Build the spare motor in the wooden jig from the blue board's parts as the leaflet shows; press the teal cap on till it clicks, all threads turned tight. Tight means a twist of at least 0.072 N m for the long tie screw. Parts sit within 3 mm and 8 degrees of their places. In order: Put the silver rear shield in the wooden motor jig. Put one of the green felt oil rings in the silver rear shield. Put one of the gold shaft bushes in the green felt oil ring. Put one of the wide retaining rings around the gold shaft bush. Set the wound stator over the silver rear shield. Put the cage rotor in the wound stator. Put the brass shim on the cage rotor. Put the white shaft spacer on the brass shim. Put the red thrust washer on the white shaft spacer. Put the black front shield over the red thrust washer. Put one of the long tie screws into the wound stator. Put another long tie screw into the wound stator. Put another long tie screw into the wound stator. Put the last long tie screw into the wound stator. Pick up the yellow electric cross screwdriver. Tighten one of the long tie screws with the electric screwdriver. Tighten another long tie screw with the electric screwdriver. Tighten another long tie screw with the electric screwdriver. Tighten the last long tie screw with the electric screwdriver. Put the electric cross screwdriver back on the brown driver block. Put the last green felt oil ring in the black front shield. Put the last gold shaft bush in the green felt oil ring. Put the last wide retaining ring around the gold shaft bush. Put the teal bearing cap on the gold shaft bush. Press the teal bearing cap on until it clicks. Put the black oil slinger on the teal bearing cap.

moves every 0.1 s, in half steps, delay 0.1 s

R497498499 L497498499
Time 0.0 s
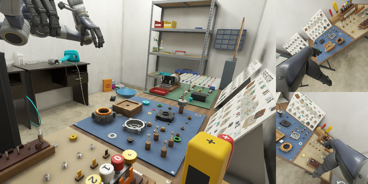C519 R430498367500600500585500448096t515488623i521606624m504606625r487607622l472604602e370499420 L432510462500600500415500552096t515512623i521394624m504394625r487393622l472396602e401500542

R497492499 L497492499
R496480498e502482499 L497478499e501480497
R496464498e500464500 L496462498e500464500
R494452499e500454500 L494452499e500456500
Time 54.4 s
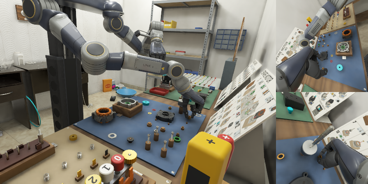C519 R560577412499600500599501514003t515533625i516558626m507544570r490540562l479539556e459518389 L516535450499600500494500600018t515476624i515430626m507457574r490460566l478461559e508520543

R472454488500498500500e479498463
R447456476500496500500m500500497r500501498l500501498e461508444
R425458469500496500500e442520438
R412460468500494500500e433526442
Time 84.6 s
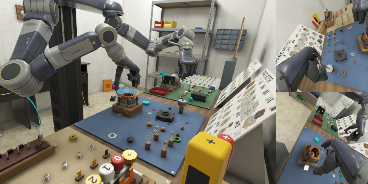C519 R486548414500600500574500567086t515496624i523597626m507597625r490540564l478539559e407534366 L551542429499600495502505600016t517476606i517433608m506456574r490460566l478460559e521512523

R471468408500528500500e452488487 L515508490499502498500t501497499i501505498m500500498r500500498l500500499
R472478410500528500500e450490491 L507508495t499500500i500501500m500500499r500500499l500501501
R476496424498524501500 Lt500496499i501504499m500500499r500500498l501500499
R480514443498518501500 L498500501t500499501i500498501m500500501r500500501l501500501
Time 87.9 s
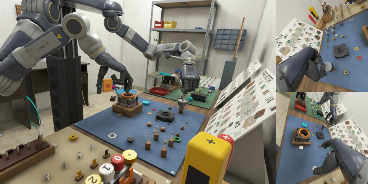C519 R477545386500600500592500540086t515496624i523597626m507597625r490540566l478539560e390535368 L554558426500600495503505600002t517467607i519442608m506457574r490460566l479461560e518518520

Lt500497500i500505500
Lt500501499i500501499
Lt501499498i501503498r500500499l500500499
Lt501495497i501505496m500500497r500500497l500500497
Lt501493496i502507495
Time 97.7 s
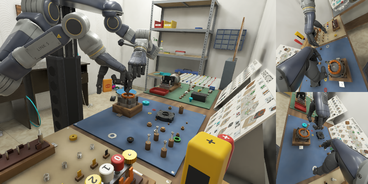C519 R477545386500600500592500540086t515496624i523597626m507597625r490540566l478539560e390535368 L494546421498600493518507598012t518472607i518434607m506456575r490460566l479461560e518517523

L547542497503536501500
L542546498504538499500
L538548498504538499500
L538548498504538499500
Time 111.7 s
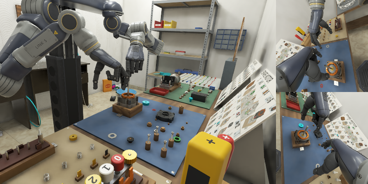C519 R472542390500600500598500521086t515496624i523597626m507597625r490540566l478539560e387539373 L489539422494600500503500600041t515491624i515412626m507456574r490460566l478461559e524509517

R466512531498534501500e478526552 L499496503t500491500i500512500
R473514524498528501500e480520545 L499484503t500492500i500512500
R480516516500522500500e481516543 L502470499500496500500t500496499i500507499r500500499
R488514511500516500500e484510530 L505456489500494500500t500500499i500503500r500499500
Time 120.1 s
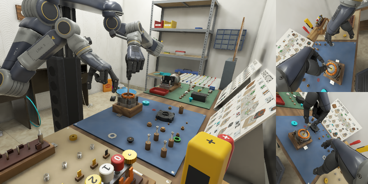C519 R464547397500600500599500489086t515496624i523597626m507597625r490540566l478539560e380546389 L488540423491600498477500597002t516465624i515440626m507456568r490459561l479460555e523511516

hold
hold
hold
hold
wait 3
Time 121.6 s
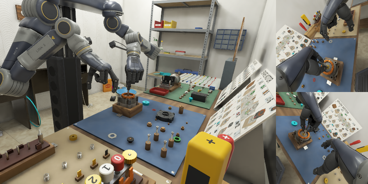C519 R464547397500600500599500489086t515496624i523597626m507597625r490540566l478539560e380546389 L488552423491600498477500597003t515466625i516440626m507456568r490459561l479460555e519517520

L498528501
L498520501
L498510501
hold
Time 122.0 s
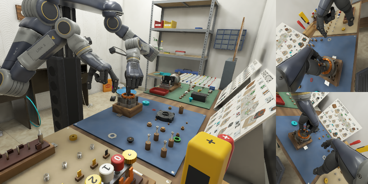C519 R464547397500600500599500489086t515496624i523597626m507597625r490540566l478539560e380546389 L488558423491600498477500597003t515466625i516440626m507456568r490459561l479460555e517520521

hold
hold
Rt500499500i499501500m499494499
Rt500497500i497504499m498473492
Rt500494500i494506499m499453471 L498500501
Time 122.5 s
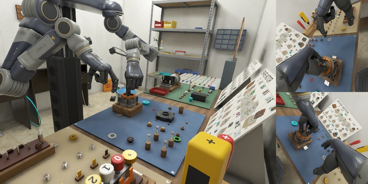C519 R464547397500600500599500489085t515495624i523598626m506592625r490540566l478539560e380546389 L488558423491600498477500597003t515466625i516440626m507456568r490459561l479460555e517520521

Rt500493499i493506498m501458456
Rm502478465
Rm501494483
Rm500498493
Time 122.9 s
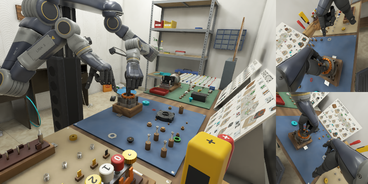C519 R464547397500600500599500489070t515488623i515602625m506544581r490540566l478539560e380546389 L488558423491600498477500597003t515466625i516440626m507456568r490459561l479460555e517520521

Rm500499495
Rt500504501i500497500 Lt501496499i501504499
Rt500511501i500489500m500500498 Lt500499500i500501500
Rt500514501 Lt500501500i500499500
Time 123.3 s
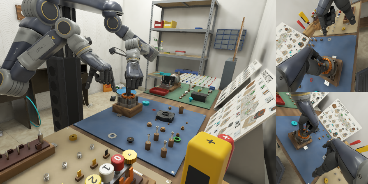C519 R464547397500600500599500489064t515491624i515597626m506543575r490540566l478539560e380546389 L488558423491600498477500597003t515466625i516440626m507456568r490459561l479460555e517520521

Rt500512498i500494497 Lt500502500i500498500
Rt500510492i500492486 Lt500503500i500497500
Rt501512484i501489482 Lt500504500i499496500
Rt501510485i501490486 Lt500505500i499495500m500500502r500500502l500500502
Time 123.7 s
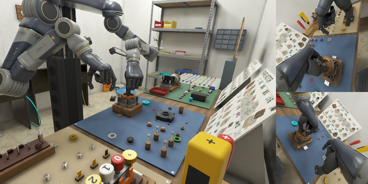C519 R464547397500600500599500489039t515508619i515582617m506543574r490540566l478539560e380546389 L488558423491600498477500597007t515469625i516437626m507456568r490459561l479460555e517520521

Rt501511490i501490494
Rt500506498i499500500 Lt500504500m500500502r500500503
Rt500507498i501494498m500500498r500500499l501500499 Lt500504500i500498500m500500502l500500502
Rt500503499i501496500m500501500r500500501l501500500 Lt500505500i500498500m500500502r500500502
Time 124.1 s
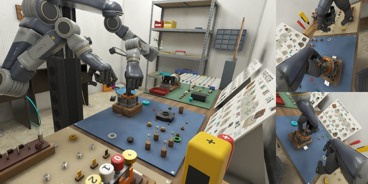C519 R464547397500600500599500489024t517520607i516574608m506543574r490540566l478539560e380546389 L488558423491600498477500597010t515470624i515435626m507456571r490459564l479460557e517520521

Rm500500501r500500501 Li500497500m499500502r500500502
Rt500501500i500499501 Lm499500502l500501501
Lt500505500m500500502
Rt500504499i500494498m500500498r500500498l500500499 Li499497500
Rt501501500i500499500m500501500r500501500l499500500 Lt500505501
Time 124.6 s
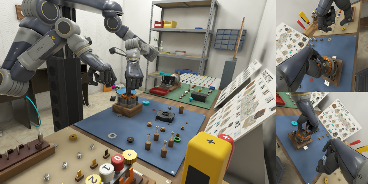C519 R464547397500600500599500489017t517524606i517569608m506543574r490540566l479539560e380546389 L488558423491600498477500597011t515472623i516434625m506456574r490459566l478461559e517520521

Ri500501500m500500501l500499500 Lt501500501i500501500
Rt500499501m500500501r500500501l500500501 Lt501494500i501507499m500500498r500500498l501500499
Lt501488497i502513497m500500497r500500497l501500497
Lt500503501i500498501m500500501r500500501l500500501
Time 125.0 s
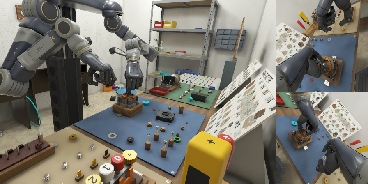C519 R464547397500600500599500489016t517525606i517569607m506543574r490540566l479539560e380546389 L488558423491600498477500597006t515468624i516438624m507456573r490459565l479461559e517520521

Lr500500502
Li498491502l500500502
Li499497500
hold
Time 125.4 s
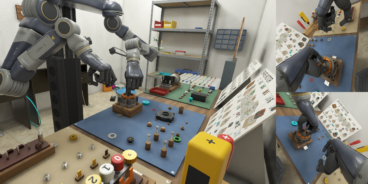C519 R464547397500600500599500489016t517525607i517569607m506544574r490540566l478539560e380546389 L488558423491600498477500597010t515470624i515435625m507456574r490459566l479461560e517520521

Lt500504500
Li500498500
R498496501 L499496503
R499488498500496500500 L499484503t499504501
R501480494501490502500 L498468501t499504501
R514472488501482502500 L497448499t500501500
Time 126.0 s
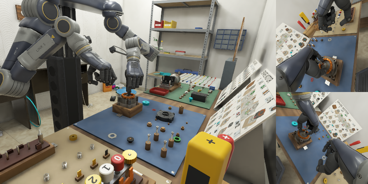C519 R464545397500600500600500491016t517525607i517569607m506544574r490540566l478539560e381546389 L489556423491600498477500597014t515474624i515433625m507456575r490459566l479461560e517520521

R529468485500476500500 L498430501t501498500e524464478
R550476495500470500500 L498414501i500501500e529452475
R566486508500466500500 L499402503502500499500t500499500e530446469
R572498523502464499500 L507400517501500497500e524444481
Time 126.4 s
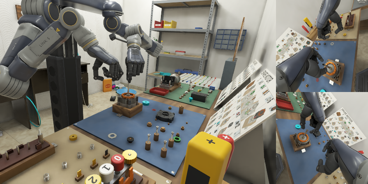C519 R472540395499600500599501511016t517525607i517569607m506544574r490540566l478539560e390541375 L488540423491600498477500597013t515473625i515434625m507456575r490459566l479461560e522513517

R569508533502464499500 L516410533499500496500e517448507
R565514540502464499500 L530444557501500494500
R562518544502464499500 L544480577502500496500
R561522545500464500500 L548516583502500496500
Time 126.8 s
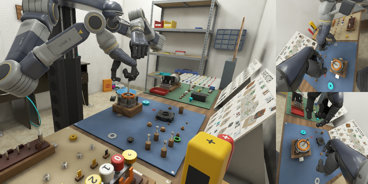C519 R487542401498600501593501537016t517525607i517569607m506544574r490540566l478539560e404535366 L494524431495600499477500597013t515473625i515434625m507456574r490459566l479461560e525503520

R559526547500464500500 L546542580
R556530546502464499500 L540556572502500496500e430544602
R555532544503464501500 L535560561501500494500e427536587
R552534544503464501500 L526558548
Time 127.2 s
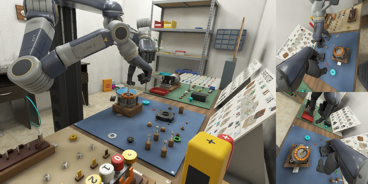C519 R500548412497600501579502561016t517525607i517569607m506544574r490540566l478539560e418531365 L504534448498600499477500597013t515473625i515434625m507456574r490459566l479461560e513511543

R550536543502464499500 L520550535501500497500
R547542543502464499500 L512536521
R544546542502466499500 L504524509502500499500
R540550540502466499500 L499512503
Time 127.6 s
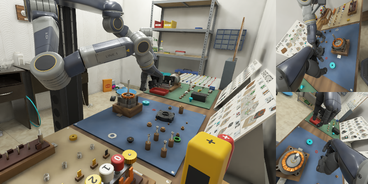C519 R512556421496600502559501581016t517525607i517569607m506544574r490540566l478539560e432527368 L508544455499600499477501597013t515473625i515434625m507456574r490459566l479461560e501517554

R536552538502464499500
R530556533502464499500
R524560527502468499500
R514554517500472500500
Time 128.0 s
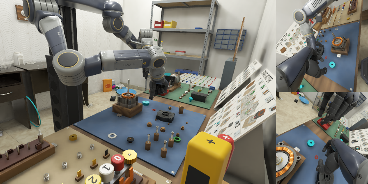C519 R520568429495600502536500593016t517525607i517569607m506544574r490540566l478539560e443525376 L508545455499600500477500597013t515473625i515434625m507456574r490459566l479461560e500518554

R508544509500478500500
R502530503501484497500
R498520501501490497500
hold
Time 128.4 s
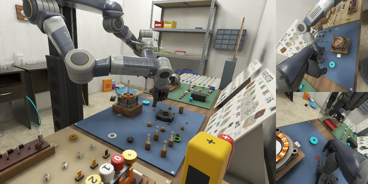C519 R522577431495600501521500598016t517525607i517569607m506544574r490540566l478539560e449525382 L508545455499600500477500597013t515473625i515434625m507456574r490459566l479461560e500518554

hold
R497498499500500500500
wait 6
R496500498
hold
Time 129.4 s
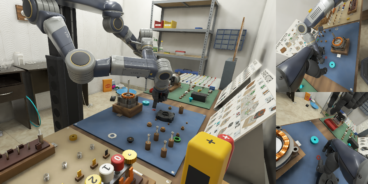C519 R522578431495600501520500598016t517525607i517569607m506544574r490540566l478539560e449525382 L508545455499600500477500597013t515473625i515434625m507456574r490459566l479461560e500518554

R496498498
hold
hold
R499512498e503496501
R499524498
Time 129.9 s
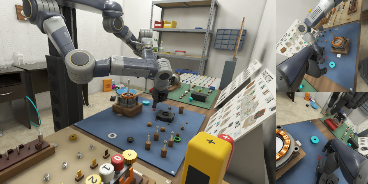C519 R522578431495600501520500598016t517525607i517569607m506544574r490540566l478539560e449525382 L508545455499600500477500597013t515473625i515434625m507456574r490459566l479461560e500518554

R499528498 L496500498
R497522499
R496512501
hold
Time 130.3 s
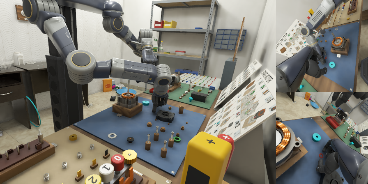C519 R522584431495600501520500598016t517525607i517569607m506544574r490540566l478539560e449525383 L508545455499600500477500597013t515473625i515434625m507456574r490459566l479461560e500518554

R497500499
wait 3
Rt500505500i500496501
hold
Rt501504500i501495500
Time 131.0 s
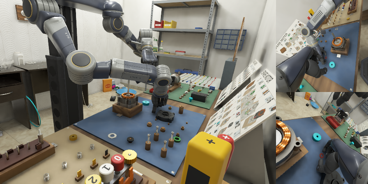C519 R522584431495600501520500598013t517527607i517567608m506543574r490540566l478539560e449526383 L508545455499600500477500597013t515473625i515434625m507456574r490459566l479461560e500518554

Rt501502500i501495500
Ri501495500
Rt500502500i500495500
Rt499503500i500495500
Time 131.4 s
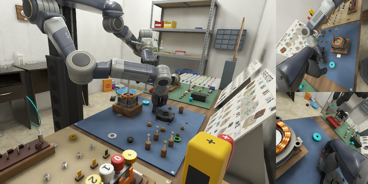C519 R522584431495600501520500598007t518530607i518561608m506543574r490540566l478539560e449526383 L508545455499600500477500597013t515473625i515434625m507456574r490459566l479461560e500518554

Rt500504500i501495500
Rt500501498i500498498r500500499l500500499
Rt501503497i501496497m500500497r500500497l501500497
R497496499
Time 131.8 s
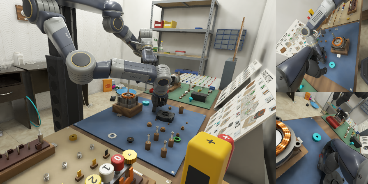C519 R522584431495600501520500598006t518530607i518559608m506543574r490540566l478539559e449526383 L508545455499600500477500597013t515473625i515434625m507456574r490459566l479461560e500518554

R497488499t500504498i501495498m500500497r500500497l501500497
R496476498500504500500m500500497r500500497
R494464495500510500500m500500497r500500497l500500498
R483450485500516500500i501494497m500500497r500500497l500500498
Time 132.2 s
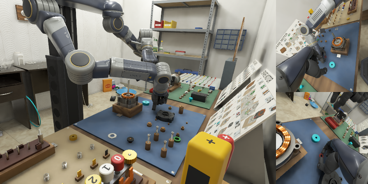C519 R522581431495600501522500597005t518532607i518560609m506544570r490540562l479539556e449525382 L508545455499600500477500597013t515473625i515434625m507456574r490459566l479461560e500518554

R469440473500522500500 L497498499
R457434462500528500500m500500497r500501498l500501498e446506450
R447430452500532500500
R437430448500534500500
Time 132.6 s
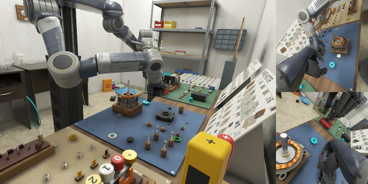C519 R515567424496600502540500592005t518532607i518560609m506544566r490540559l479540553e440527374 L508545455499600500477500597013t515473625i515434625m507456574r490459566l479461560e500518554

R433432452501534502500m500501499r499501499l500501499
R430432456501534502500
R428430462501534502500
R429430481499534503500e449502482
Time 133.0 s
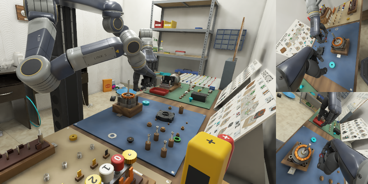C519 R501552414497600504562499578005t518532607i518560609m506544565r490541558l478541552e423530367 L508545455499600500477500597013t515473625i515434625m507456574r490459566l479461560e500518554

R435432508499532503500e469496487
R452450533498528501500e491498497
R475478552500524500500e510504508
R493502549501518502500
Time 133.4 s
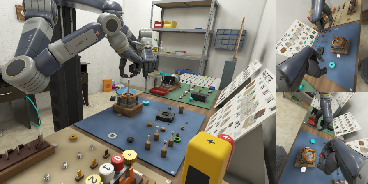C519 R489540417498600504579500562005t518532607i518560609m506545565r490542558l478541552e415531365 L508545455500600500477500597013t515473625i515434625m507456574r490459566l479461560e500518554

R499516530501512502500
R499516513
R498506504500502500500
R497500499
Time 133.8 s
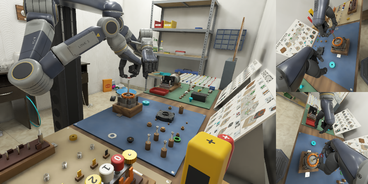C519 R489543422497600505583500555005t518532607i518560609m506545565r490542558l478541552e416533367 L508545455499600500477500597013t515473625i515434625m507456574r490459566l479461560e500518554

hold
hold
hold
hold
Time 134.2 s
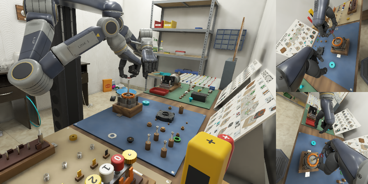C519 R489543422497600505583500555006t518532607i518560609m506545565r490542558l478541552e416533367 L508545455499600500477500597013t515473625i515434625m507456574r490459566l479461560e500518554

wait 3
R498502501
R500504500
R500504500
R498504501
R497504499
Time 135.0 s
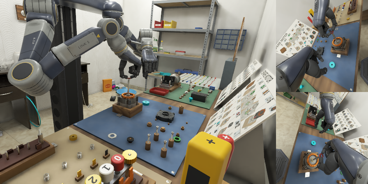C519 R489543422497600505583500555006t518532607i518560609m506545565r490542558l478541552e416534367 L508545455499600500477500597013t515473625i515434625m507456574r490459566l479461560e500518554

R497504499
R497506499
R498506501
hold
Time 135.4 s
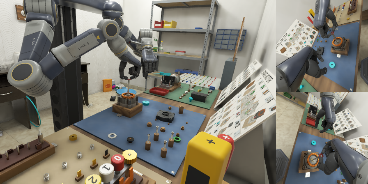C519 R489545422497600505583500555006t518532607i518560609m506545565r490542558l478541552e415534368 L508545455499600500477500597013t515473625i515434625m507456574r490459566l479461560e500518554

hold
R497500499
hold
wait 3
R498512501
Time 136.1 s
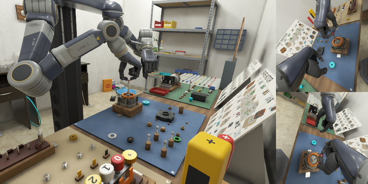C519 R489545422497600505583500555006t518532607i518560609m506545565r490542558l478541552e415535368 L508545455499600500477500597013t515473625i515434625m507456574r490459566l479461560e500518554

R498526501
R496538501
R497544499
R497546499
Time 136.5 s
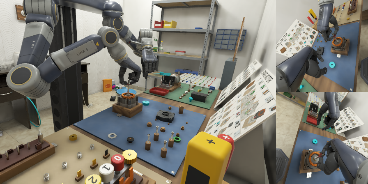C519 R489552422497600505583500555006t518532607i518560609m506545565r490542558l478541552e412537371 L508545455499600500477500597013t515473625i515434625m507456574r490459566l479461560e500518554

R498544501
R498536501
R497526499
R497514499
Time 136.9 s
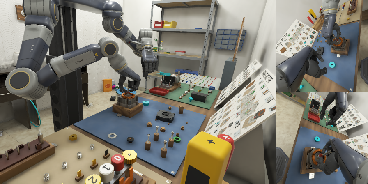C519 R489561422497600505583500555006t518532607i518560609m506545565r490542558l478541552e406542375 L508545455499600500477500597013t515473625i515434625m507456574r490459566l479461560e500518554

hold
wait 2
Lt500501500i500498501
Lt500509501i500488502m499500510
Lt500523502i503475502m498486535
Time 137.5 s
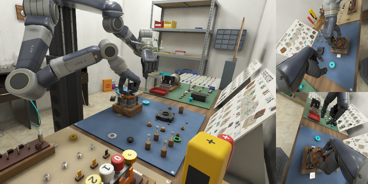C519 R489562422497600505583500555006t518532607i518560609m506545565r490542558l478541552e405542376 L508545455499600500477500597015t515474625i515432626m507456575r490459566l479461560e500518554

Lt500529500i507469499m497459546
Lt501526498i504476497m500441535
Lt500518497i505486497m502461515
Lm502478501
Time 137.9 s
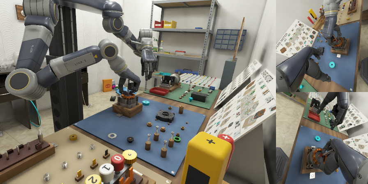C519 R489562422497600505583500555006t518532607i518560609m506545565r490542558l478541552e405542376 L508545455499600500477500597088t515506625i521398625m504408626r490459566l479461560e500518554

Lm501490499
hold
Rt500502499i500497498 L501498494500502500500t500494501i500505501m500504500
Rt501500500i500499500 L506494484502506499500m500505500
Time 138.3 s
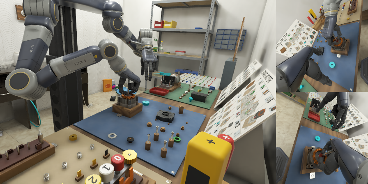C519 R489562422497600505583500555006t518532607i518560609m506545565r490542558l478541552e405542376 L508545455499600500477500597096t515512623i523395625m506394625r490459566l479461560e500518554

Rt500498500i500502500 L516498470502512499500i500504500m500505500
Rt500496501i500503500 L525506456502516499500t500494501i500502500l500500499
Rt500495500i500505500 L531516442502520499500t500500501l501500500
Rt499498499i499505499m500499505r500499504l500500502 L535522432502524499500t500501500
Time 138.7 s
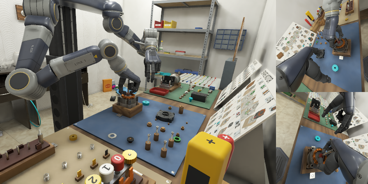C519 R489562422497600504583500555010t518529608i518562609m506545565r490542558l478541552e405542376 L513545447500600501487499599088t515504625i523401625m506400625r490459566l479461559e507516548

R498492501m500499507l500500503e505492489 L540530424503526501500e549486427
R498478501m500499507l501498505 L541534423502528499500e544486423
R497460499m500500504r500500502l500499503 L541540425502528499500
R497444499m500500502r500500502 L539544427502528499500
